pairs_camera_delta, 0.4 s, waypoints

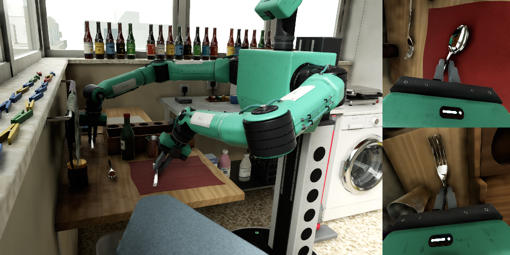R -438 55 1304, -14 95 29, 93 3 36, 7. L -113 140 1027, -56 78 27, 80 43 42, 12. Camera 450, 3 -96 -28

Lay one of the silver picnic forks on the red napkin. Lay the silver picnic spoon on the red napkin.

R: position x=+0 y=+0 z=+0 grip=-2 | L: position x=+0 y=-3 z=+0 grip=+11
